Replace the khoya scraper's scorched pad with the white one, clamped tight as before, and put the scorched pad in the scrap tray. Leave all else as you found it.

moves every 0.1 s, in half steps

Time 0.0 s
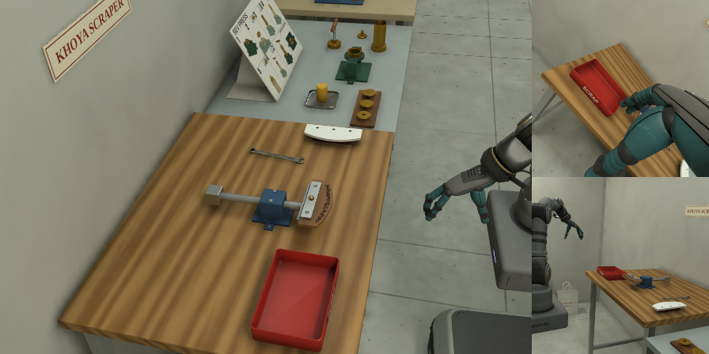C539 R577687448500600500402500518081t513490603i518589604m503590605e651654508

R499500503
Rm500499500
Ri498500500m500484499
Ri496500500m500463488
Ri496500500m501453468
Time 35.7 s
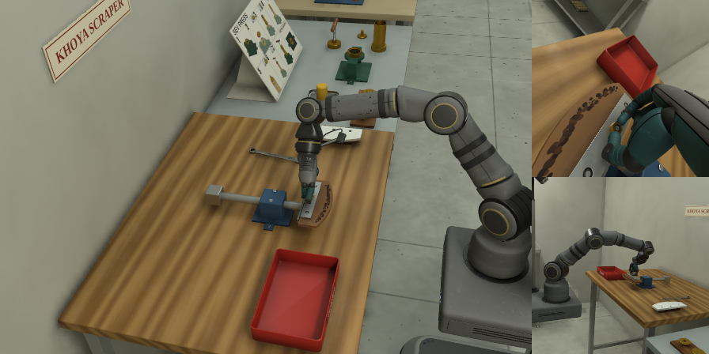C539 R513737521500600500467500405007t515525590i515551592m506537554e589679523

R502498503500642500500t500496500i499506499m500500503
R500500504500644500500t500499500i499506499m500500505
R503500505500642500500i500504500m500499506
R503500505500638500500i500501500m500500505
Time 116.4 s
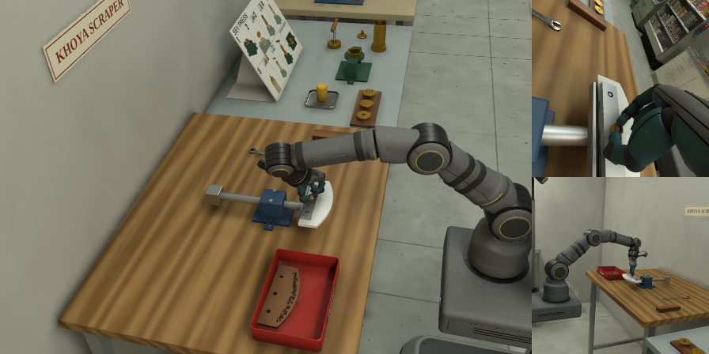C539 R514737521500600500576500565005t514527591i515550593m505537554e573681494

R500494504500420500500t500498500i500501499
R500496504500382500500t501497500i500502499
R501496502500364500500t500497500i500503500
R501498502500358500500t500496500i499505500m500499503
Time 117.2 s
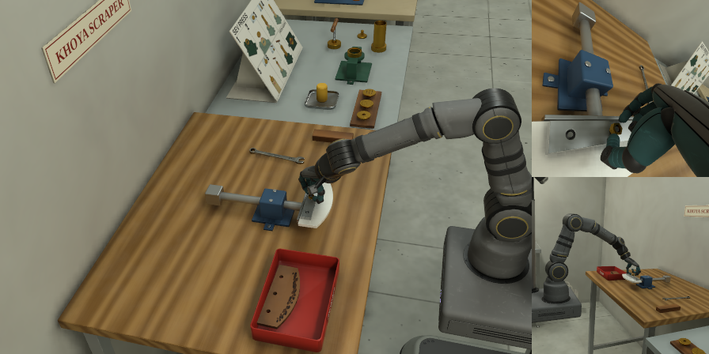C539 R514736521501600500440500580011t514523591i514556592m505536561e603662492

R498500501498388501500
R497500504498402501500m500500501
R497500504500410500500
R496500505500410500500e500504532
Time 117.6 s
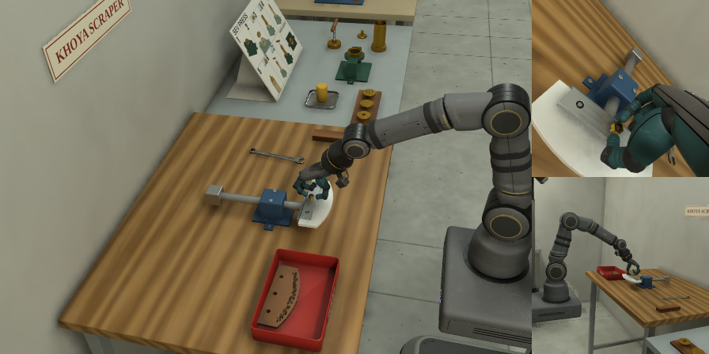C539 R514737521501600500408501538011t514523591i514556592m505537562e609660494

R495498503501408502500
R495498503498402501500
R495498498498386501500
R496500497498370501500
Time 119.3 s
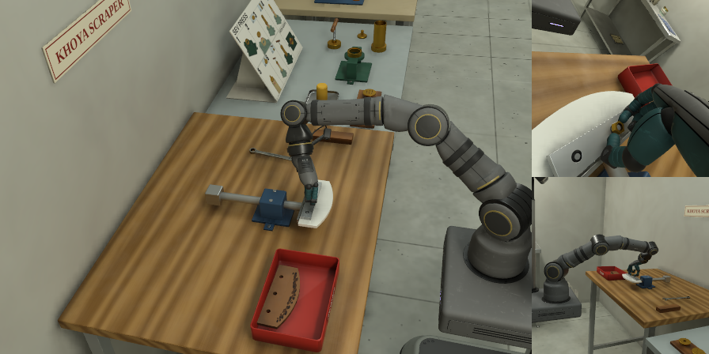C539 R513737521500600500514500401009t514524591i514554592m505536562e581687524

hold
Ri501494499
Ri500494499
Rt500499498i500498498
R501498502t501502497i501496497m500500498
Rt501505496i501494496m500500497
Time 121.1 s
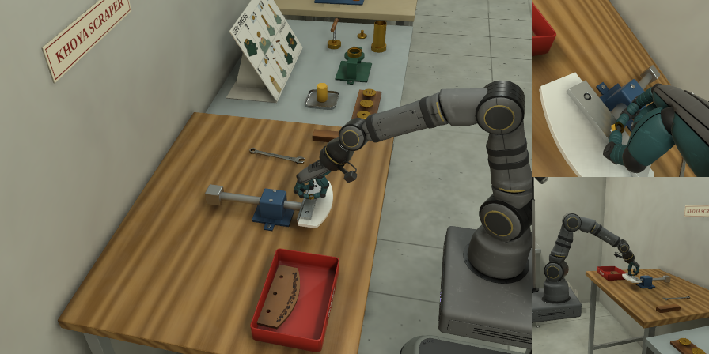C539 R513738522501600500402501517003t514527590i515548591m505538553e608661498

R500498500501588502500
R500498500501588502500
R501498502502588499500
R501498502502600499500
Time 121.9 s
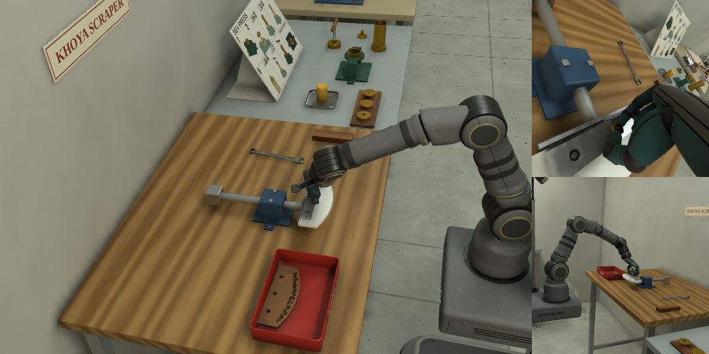C539 R514737521499600499490501600004t514527590i515547591m505538553e596664491

R502498499502642499500
R502498499501642497500
R501498497501640497500
R502498499499606498500
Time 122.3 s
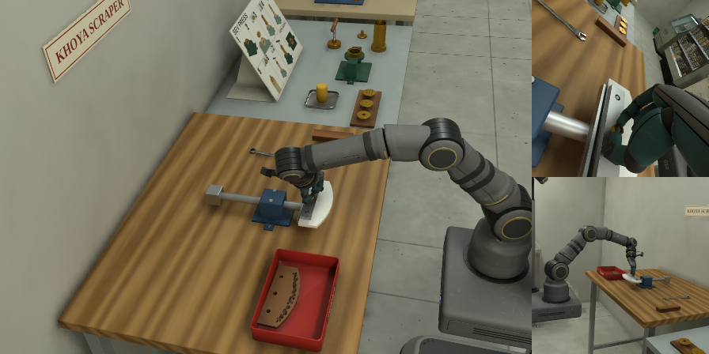C539 R514737521499600500567500574004t514527590i515548592m505538553e578676490

R502500499499560498500
R503498501499522498500
R501498502
hold
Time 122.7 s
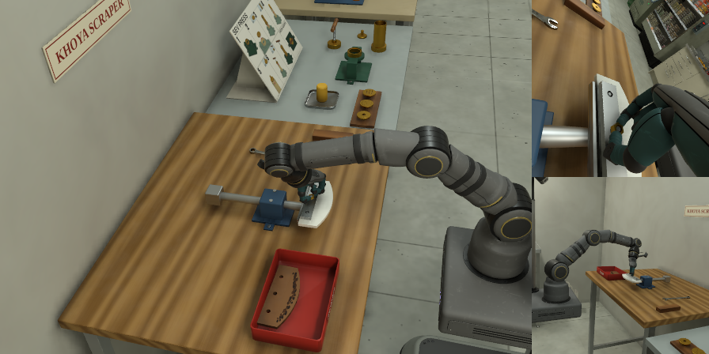C539 R514737521500600500579500561004t514527590i515548592m505538553e572682491

hold
Ri501495497
R500498500500494500500t501503499i501498499
R498496501500486500500t500499500i500501500
R498494501498452501500
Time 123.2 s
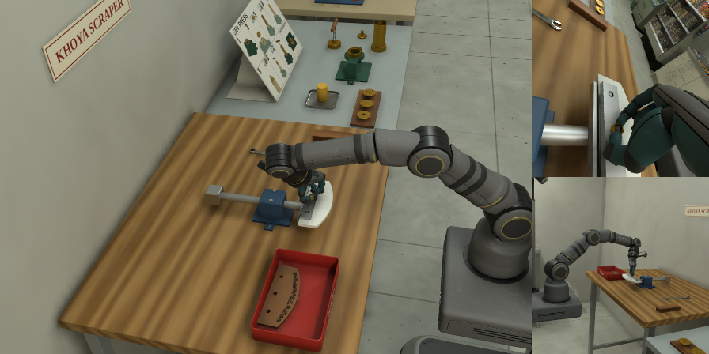C539 R514737521500600500576500565005t514526590i515549592m505538553e573681491

R499494503498412501500t500498500i500501500
R501494502498376501500t500497500i500502500
R501496502500362500500t500496500i500503499
R499498503500358500500i499506499m500499504
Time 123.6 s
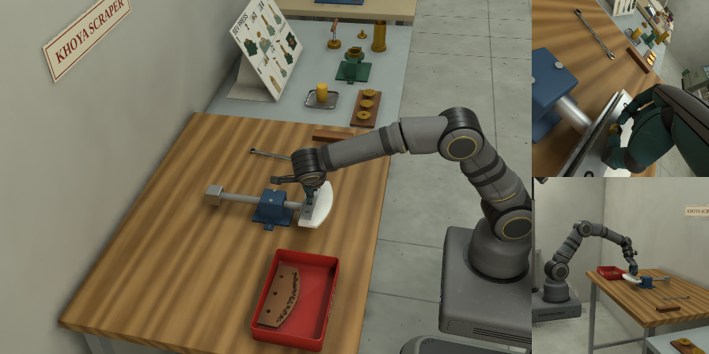C539 R514736521500600499515501599010t514522590i515552592m505538553e586670489

R499500503500358500500t501500500m500499506
R499500503500358500500i499503500m500499506
R498500501500362500500m500500505
R498500501498374501500m500500504
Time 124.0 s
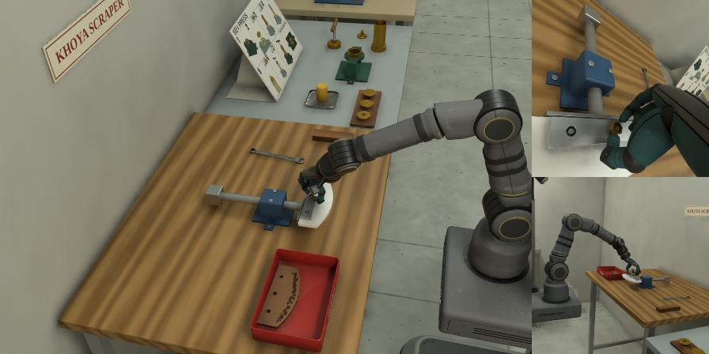C539 R514737521501600500436501577011t515523590i514556591m505536560e603662491

R497500502498392501500
R497498504499406503500
R497500504499412503500
R497498504501412502500e499502531
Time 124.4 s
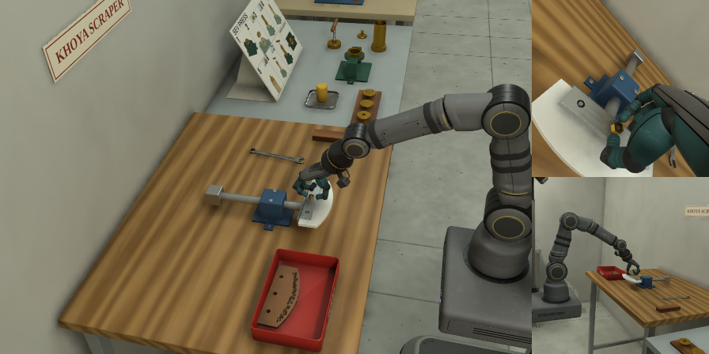C539 R514737521501600500405501530011t515523590i514556591m505536562e609660493

R495498503500408500500
R494498501498402501500e481512559
R495500498498386501500
R496498497498370501500
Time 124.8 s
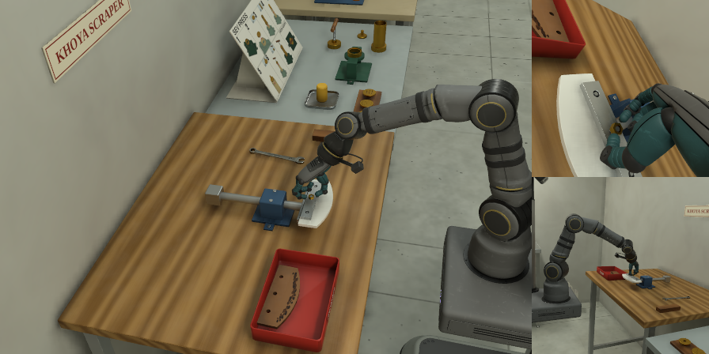C539 R513737521501600501402501479011t515523590i514556591m505536562e606662502

R497498499498360501500
R499500498498356501500
R500502500498358501500
R500504500498362501500
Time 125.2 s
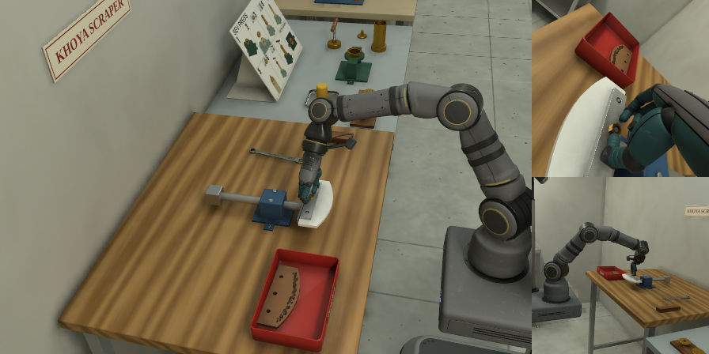C539 R513736521499600500460500408011t515523590i514556591m505536562e594672518

R502506499499378498500
R502506499499402498500
R502502499501442497500
R500500500500474500500
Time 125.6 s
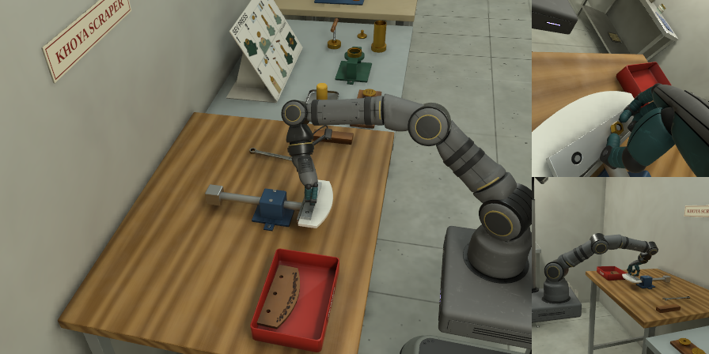C539 R513737520500600500513500401011t515523590i514556591m505536562e581686522

hold
R501500502500500500500
hold
Rt500504500i500496500
R502498499t500505500i501495500
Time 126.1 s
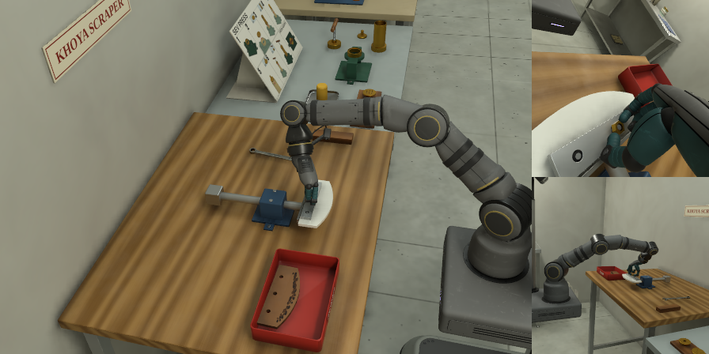C539 R513737521500600500514500401010t515524590i514555591m505536562e580687522

hold
Ri501495500
Rt500497500i500495500
Rt500497500i500499500
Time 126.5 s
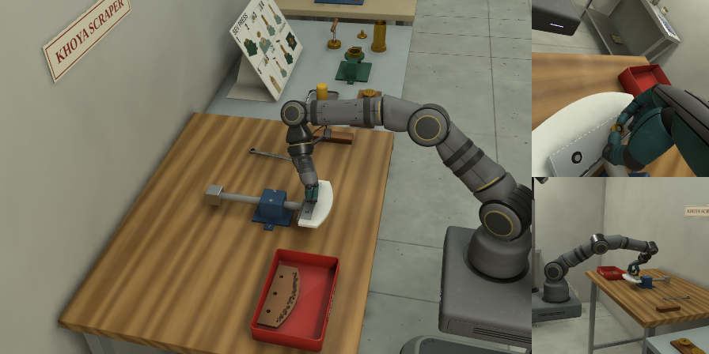C539 R513737520500600500514500401005t515525591i515549592m505536562e580686522

Rt500501499i500499499
R499500503t501505498i501496497m500500498
R498500501500514500500m500500497
R498498501500554500500
R498498501500598500500t500504499i501495498m500500497
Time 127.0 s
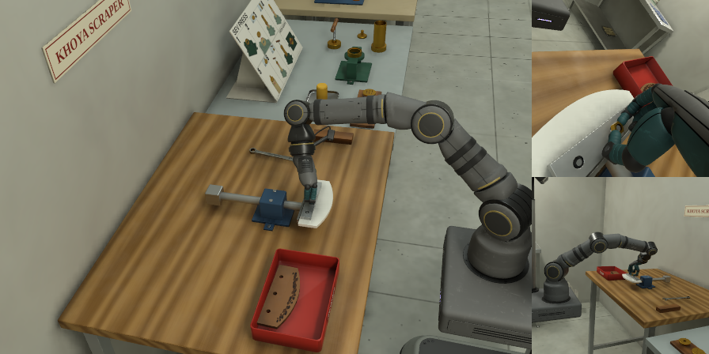C539 R513737520500600500497500400004t515527590i516549591m505536559e582684522

R498498501500628500500
R499498503500638500500t500505498i501495498m500500497
R499498503500640500500t501506497i501495497
R500498504500640500500t501507497i501494497m500500497
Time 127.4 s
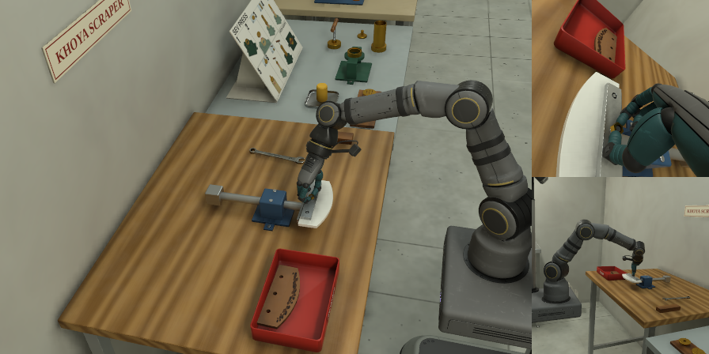C539 R513737521501600500425500434003t515527590i516548591m506536556e598669515

R502498503500638500500
R502500503502632499500t501507497m500500498
R502500503503618501500m500501498
R501498502503602501500
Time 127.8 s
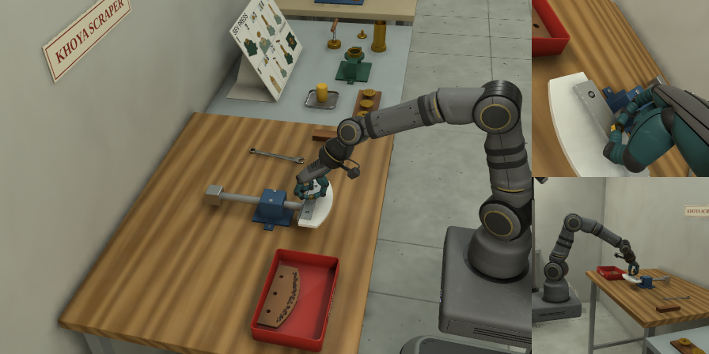C539 R513738521501600500400501505003t515527590i516548591m506537553e607661500

R501498502501592502500
R500498500500588500500e500498463
R500498500500588500500
R500498500502588499500
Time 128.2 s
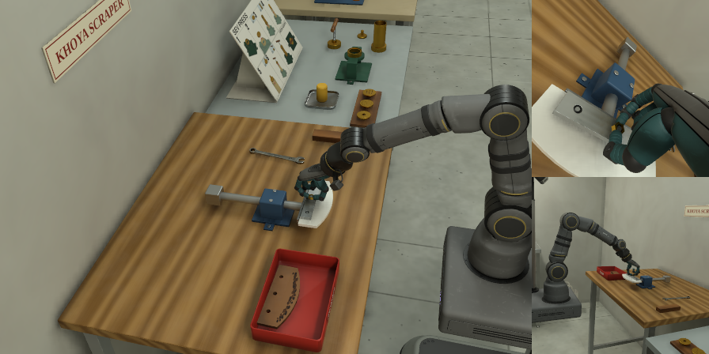C539 R514738521501600498416501555003t514528590i516548591m506537553e608661493

R502498503503602501500
R502498503504620500500
R501498502504634500500
R501498502502640499500
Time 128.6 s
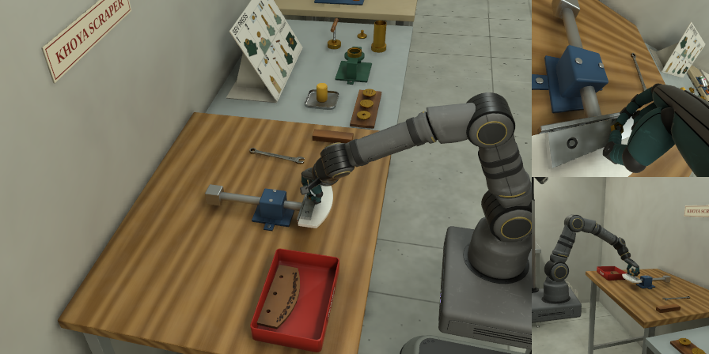C539 R514737521500600499472501596003t515527590i516548591m506537553e599663490

R501498502502640499500
R503498501502642499500
R502498499502642499500
R502498499500638500500
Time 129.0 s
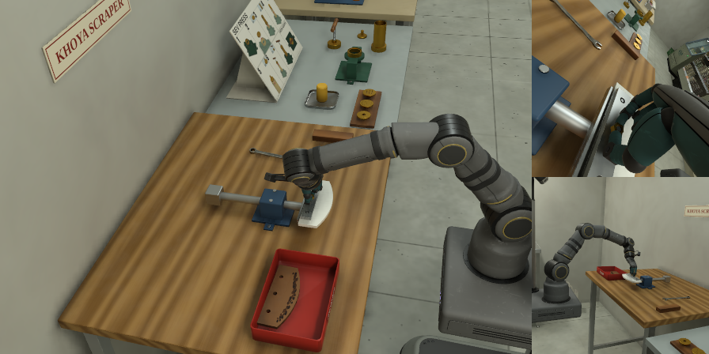C539 R514737521500600500553500585004t514527590i516548592m506537553e582673489

R502498499499602498500
R500498500499556498500
hold
R501498502
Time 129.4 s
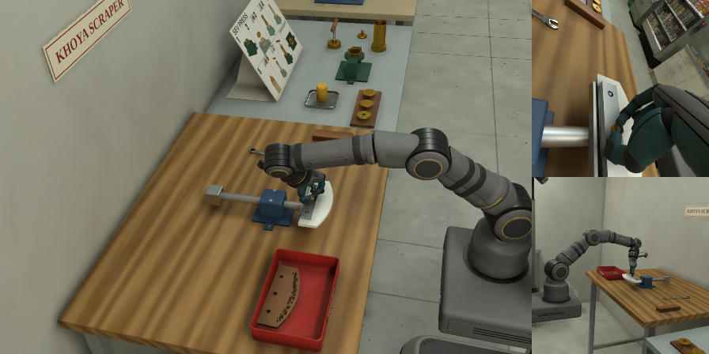C539 R514737521500600500579499562003t514527590i516548592m506537553e572682490

hold
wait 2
R501498502500498500500t501504499i500496498
R500496500500490500500t500501500i500499500
R500494500500468500500t500499500i500501500
